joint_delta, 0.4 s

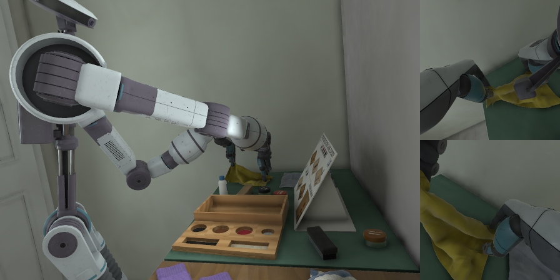R joints 77 -6 -94 32 86 -34 -11, 853 212 22, 1 -1 -100, 68 74 0, 29, tips 21 24 153, 22 92 154, 9 55 93. L joints 30 15 -14 102 -13 -100 60, 698 281 113, 4 -3 -100, -61 -79 0, 0, tips 22 -63 151, 23 -84 154, 9 -56 79. Torso joints 560. Base. Camera 72 -1059 475, 36 92 -15, 92 -38 -13

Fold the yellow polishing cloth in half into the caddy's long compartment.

R498498500498499502499501t500500500i500500500m500500500 L500500500499500500500501t500495498i501506499m500500500 B500500500
